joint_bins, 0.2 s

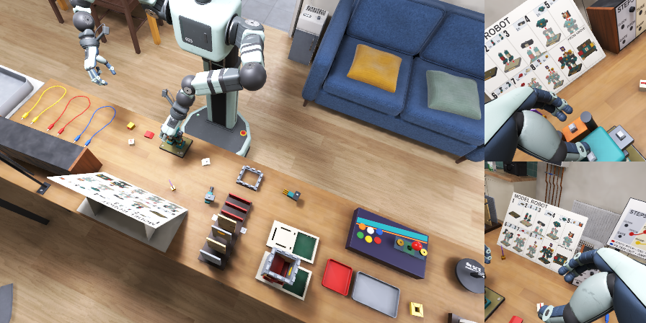R joints 156 1 -40 126 -61 -6 0, 451 -217 319, -1 58 -82, 100 0 -1, 45, tips 13 10 104, 20 68 105, 5 68 105, -8 34 55. L joints 109 28 65 113 49 20 -3, 497 37 166, -10 -32 -94, -99 1 11, 42, tips 12 -13 105, 20 -67 105, 5 -67 106, -8 -34 55. Torso joints 771. Base. Camera 964 521 1154, -43 -13 -89, -40 91 6

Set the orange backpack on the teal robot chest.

128 128 128 128 128 128 128 144 128 128 128 128 128 128 128 128 128 128 128 128 130 128 129 128 129 126 129 153 128 129 128 128 128 128 128 128 128 128 128 128 128 128 128 128
